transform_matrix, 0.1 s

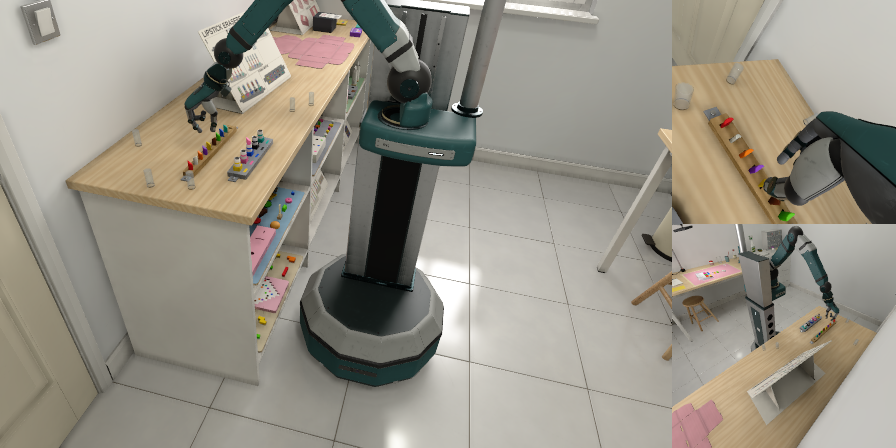R 135 -558 902, -11 11 -99, 24 -96 -13, 12, tips 15 28 124, 15 66 126, 7 44 74. Base. Camera 1239 57 1526, -77 -14 -62, -23 97 6
matrix: 0.963 0.243 -0.112 0.135 0.255 -0.961 0.109 -0.558 -0.081 -0.133 -0.988 0.902; gripper: 0.012; thumb: 0.015 0.028 0.124; index: 0.015 0.066 0.126; middle: 0.007 0.044 0.074
base: 0.000 0.000 0.000

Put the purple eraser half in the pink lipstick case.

matrix: 0.998 0.031 0.054 0.137 0.030 -0.999 0.021 -0.568 0.055 -0.019 -0.998 0.889; index: 0.015 0.067 0.126; middle: 0.006 0.044 0.073
